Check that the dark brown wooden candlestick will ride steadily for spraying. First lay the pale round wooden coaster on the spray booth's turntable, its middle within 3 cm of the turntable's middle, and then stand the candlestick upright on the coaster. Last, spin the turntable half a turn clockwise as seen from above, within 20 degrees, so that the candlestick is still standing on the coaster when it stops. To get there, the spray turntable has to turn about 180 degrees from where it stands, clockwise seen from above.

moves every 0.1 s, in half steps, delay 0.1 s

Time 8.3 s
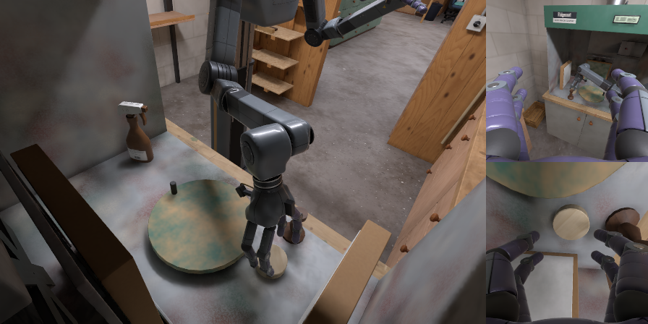C542 R528639329522595478563503577094t522444676i522557676m478557676r478443676e487589446 L616528475463507407407495537151t522588676i522412676m478412676r478588676e604592607

hold
hold
R501502502
R499518503501500502500
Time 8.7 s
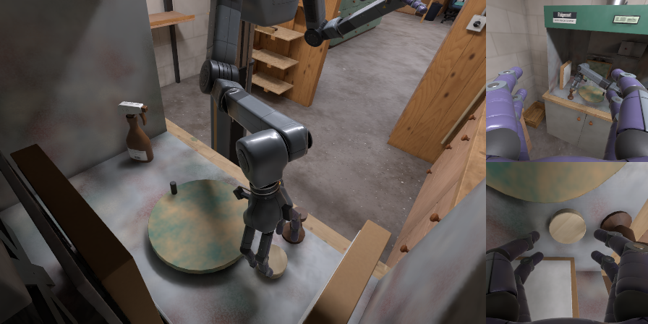C542 R528640330523595481563500578094t522444676i522557676m478557676r478443676e487589446 L617528475463507407407495537151t522588676i522412676m478412676r478588676e604592607

R499536503
R498546504
R499550505t500504500i500496500m500496500r500504500
R499542503t500505500
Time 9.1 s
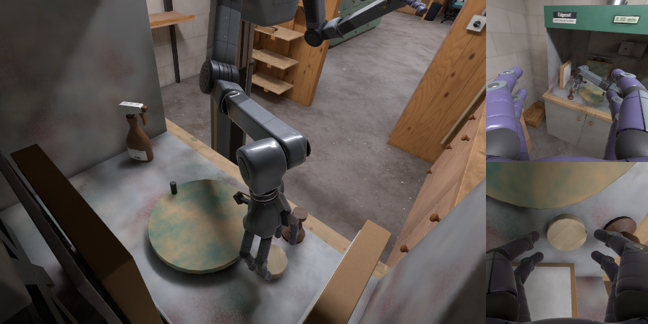C542 R528649331522596482563500578092t522445676i522556676m478556676r478444676e487590447 L617528475463507407407495537151t522588676i522412676m478412676r478588676e604592607

R498532501i500495500m500495500r500505500
R500516500t500501500i500498500m500498500r500502500
Rt500506499i500491499m500491499r500509499
Rt500510499i500485499m500485499r500515499
